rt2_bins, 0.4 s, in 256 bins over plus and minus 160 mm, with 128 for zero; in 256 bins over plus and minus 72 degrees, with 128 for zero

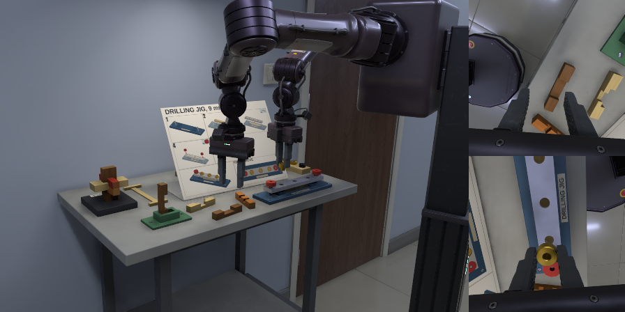R 369 38 959, -1 0 -100, -95 32 0, 24. L 385 297 962, 0 -1 -100, 99 13 0, 42. Base. Camera -234 1188 1322, 55 -80 -26, -82 -57 2

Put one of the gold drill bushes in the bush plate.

0 126 134 123 127 128 130 255 128 128 128 128 128 128 158 128 128 128
